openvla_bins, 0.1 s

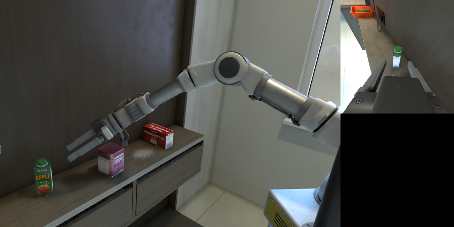R -315 122 804, -82 55 -15, -38 -33 86, 62. Camera 543, 7 -94 -33

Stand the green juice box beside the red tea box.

127 129 128 128 127 127 197
